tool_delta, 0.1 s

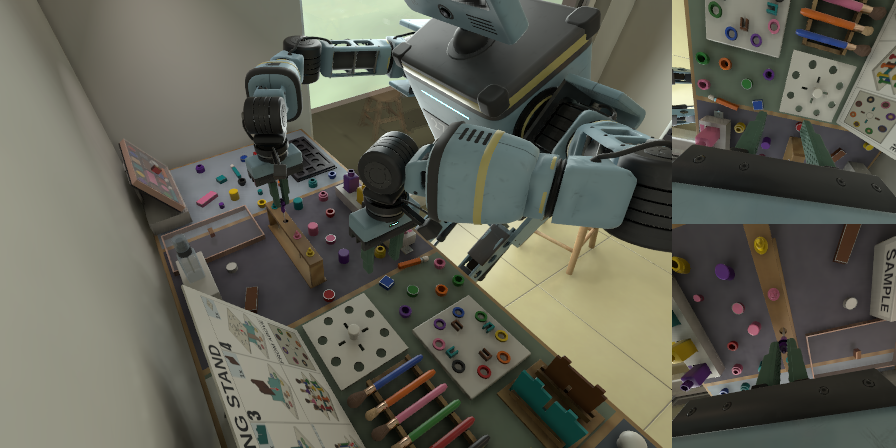R -144 518 641, 0 100 0, -86 0 -51, 11. L 67 494 432, 0 100 0, -85 0 -52, 48. Base. Camera 666, -2 68 73, 100 3 0

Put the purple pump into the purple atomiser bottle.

R499494454500500500498 L500500500
